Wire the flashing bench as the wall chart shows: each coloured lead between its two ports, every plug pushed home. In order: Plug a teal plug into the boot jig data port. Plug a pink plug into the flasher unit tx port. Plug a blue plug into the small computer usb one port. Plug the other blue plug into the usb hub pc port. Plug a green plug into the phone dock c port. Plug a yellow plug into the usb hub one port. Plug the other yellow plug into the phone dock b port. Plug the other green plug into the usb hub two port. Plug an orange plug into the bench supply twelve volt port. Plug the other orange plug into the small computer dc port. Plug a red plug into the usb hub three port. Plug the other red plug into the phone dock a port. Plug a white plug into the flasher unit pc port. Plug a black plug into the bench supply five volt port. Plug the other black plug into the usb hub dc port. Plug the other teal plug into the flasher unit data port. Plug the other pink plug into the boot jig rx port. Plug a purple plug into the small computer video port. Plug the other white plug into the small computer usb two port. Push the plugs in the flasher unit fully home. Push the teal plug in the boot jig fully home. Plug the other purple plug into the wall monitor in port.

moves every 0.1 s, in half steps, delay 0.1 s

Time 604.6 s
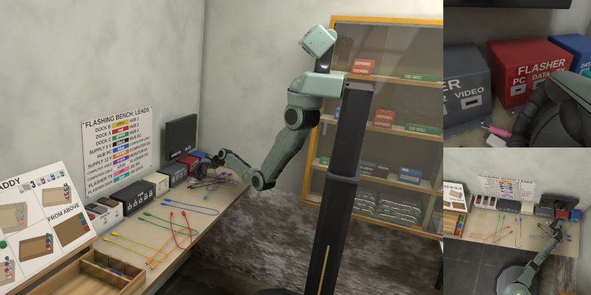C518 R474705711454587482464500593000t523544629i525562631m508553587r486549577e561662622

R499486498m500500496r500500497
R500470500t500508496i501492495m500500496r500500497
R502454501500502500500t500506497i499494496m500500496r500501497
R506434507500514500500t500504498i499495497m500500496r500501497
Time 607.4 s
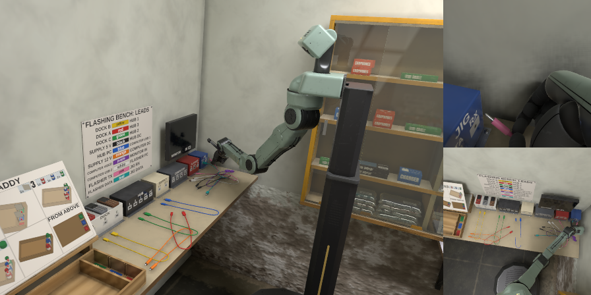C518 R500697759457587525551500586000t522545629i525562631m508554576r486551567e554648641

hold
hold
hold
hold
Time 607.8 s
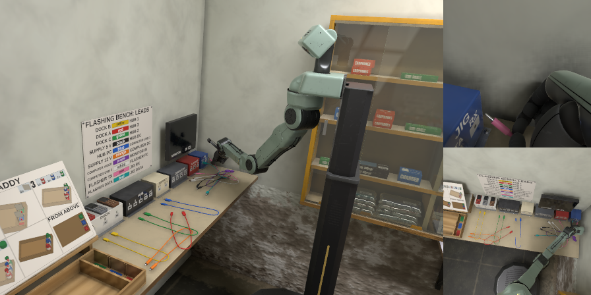C518 R500697759457587525551500586000t522545629i525562631m508554576r486551568e554648641

hold
hold
hold
hold
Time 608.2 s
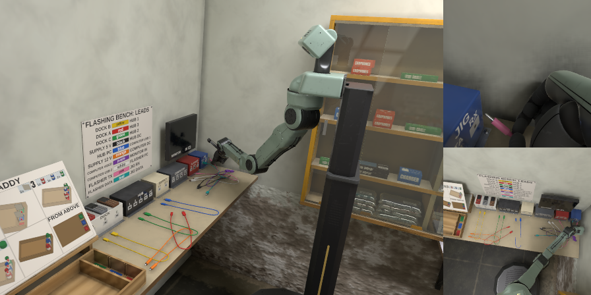C518 R500697759457587525551500586000t522545629i525562631m508554576r486551568e554648641

hold
hold
hold
R513492494
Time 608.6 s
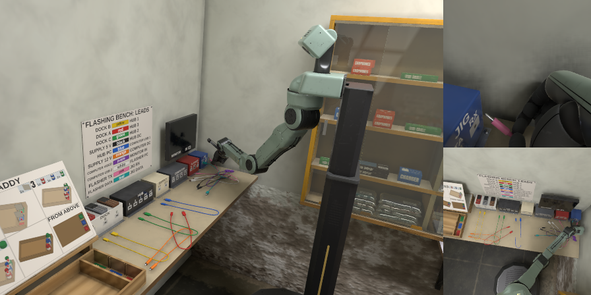C518 R500697759457587525551500586000t522545629i525562631m508554576r486551568e554648641

R523484487
R518490490
R505496496i501494496
Ri501495497r500500499
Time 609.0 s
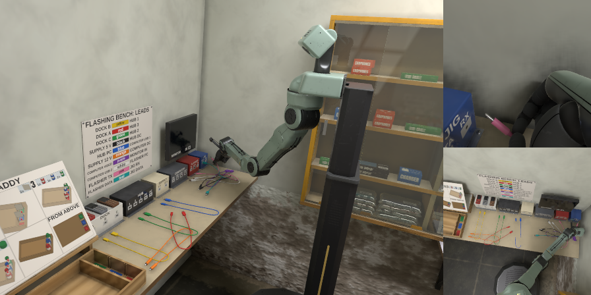C518 R503695757457587525551500586000t522545629i525562631m508554576r486551568e556651639

hold
hold
R504500499r500500501 B501500500
R508500498 B503500500
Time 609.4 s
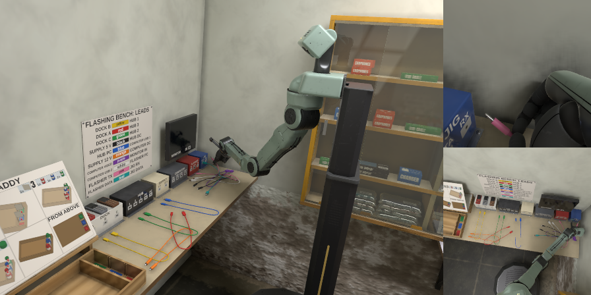C518 R503695757457587525551500586000t522545629i525562631m508554576r486551567e556651639

R510500497 B505500500
R511500495 B507500501
R514500492 B509500501
R518500490 B511500501
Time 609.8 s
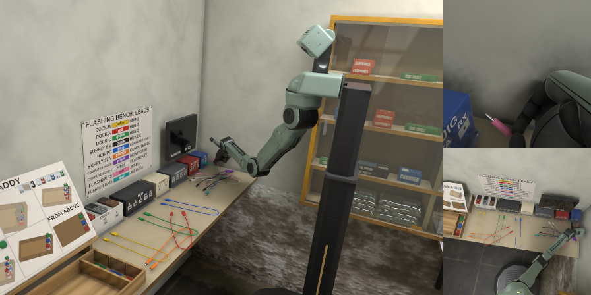C518 R504695758457587525551500586000t522545629i525562631m508554576r486551569e555652639

R520500490 B512500501
R521502487 B513500502
R523500487 B514500502
R528500488 B515500501
